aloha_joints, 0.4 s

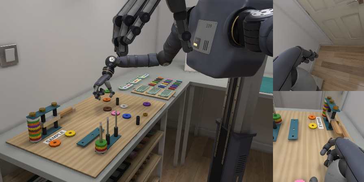R joints -7 45 7 90 87 -66 -27, 427 -368 949, -17 44 -88, 93 36 0, 36, tips 16 12 112, 15 82 113, 6 43 74, -10 40 66, -21 39 60. L joints 70 74 -30 107 79 -98 25, 480 414 1362, 0 0 -100, -100 0 0, 96, tips 15 12 123, 21 -106 124, 4 -106 125, -13 -107 122, -28 -104 102. Torso joints 870. Camera 623 767 1423, -29 -89 -35, -96 29 4
[1.228, 1.297, -0.524, 1.871, 1.375, -1.709, 0.432, 1.00, 0.015, 0.012, 0.123, 0.021, -0.106, 0.124, 0.004, -0.106, 0.125, -0.013, -0.107, 0.122, -0.028, -0.104, 0.102, -0.130, 0.791, 0.131, 1.572, 1.519, -1.160, -0.465, 0.37, 0.016, 0.012, 0.112, 0.015, 0.082, 0.113, 0.006, 0.043, 0.074, -0.010, 0.040, 0.066, -0.021, 0.039, 0.060, 0.870]

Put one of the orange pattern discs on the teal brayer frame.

[1.229, 1.297, -0.525, 1.872, 1.374, -1.709, 0.432, 1.00, 0.015, 0.012, 0.123, 0.021, -0.106, 0.124, 0.004, -0.106, 0.125, -0.013, -0.107, 0.122, -0.028, -0.104, 0.102, -0.278, 0.784, 0.341, 1.439, 1.565, -1.065, -0.490, 0.37, 0.015, 0.012, 0.112, 0.015, 0.082, 0.113, 0.006, 0.043, 0.073, -0.010, 0.040, 0.066, -0.022, 0.039, 0.059, 0.870]
